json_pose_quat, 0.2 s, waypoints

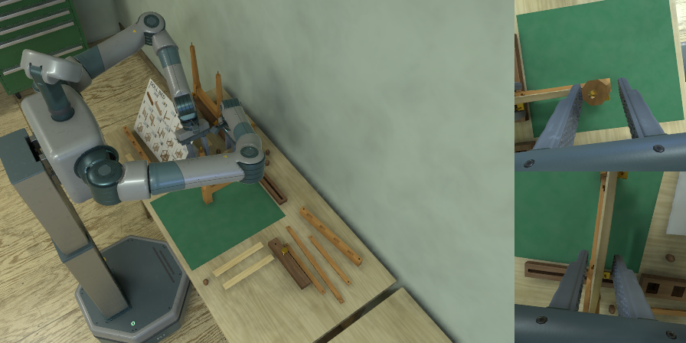R 596 -83 1019, -2 0 -100, 1 100 0, 33. L 457 -79 1055, 1 -33 -94, -100 0 -1, 48. Base. Camera 5 -1095 2448, 35 49 -80, 83 -56 2
{"right": {"position": [0.596, -0.083, 1.019], "rotation": [0.011, -0.003, -1.000, 0.001], "gripper": 0.033}, "left": {"position": [0.457, -0.079, 1.055], "rotation": [0.116, 0.695, -0.699, 0.121], "gripper": 0.048}, "base": [0.000, 0.000, 0.000]}

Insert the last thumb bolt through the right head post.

{"right": {"position": [0.596, -0.083, 1.034], "rotation": [0.008, -0.002, -1.000, -0.002]}, "left": {"position": [0.455, -0.072, 1.070], "rotation": [0.120, 0.693, -0.701, 0.117]}, "base": [0.000, 0.001, 0.000]}
